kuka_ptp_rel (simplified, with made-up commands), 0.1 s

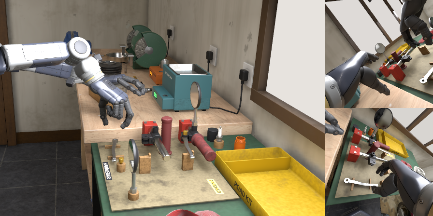R joints -78 53 74 70 -81 -69 59, 508 21 120, 0 1 -100, 77 -64 0, 41, tips 15 19 124, 24 75 125, 6 75 125, -10 40 66, -21 39 60. L joints 45 41 -63 48 -51 56 76, 613 164 128, 40 -58 -71, -41 57 -71, 96, tips 15 12 123, 21 -106 124, 4 -106 125, -13 -107 122, -28 -104 102. Torso joints 719. Base. Camera 110 -1009 544, 45 83 -32, 89 -46 4

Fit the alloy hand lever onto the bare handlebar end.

R: PTP_REL {A1 0.02, A2 -0.47, A3 -0.06, A4 -0.85, A5 0.40, A6 0.72, A7 0.05}
R: GRIP(41.1)
L: PTP_REL {A1 -0.02, A2 -0.04, A3 -0.08, A4 -0.10, A5 -0.02, A6 0.09, A7 -0.23}
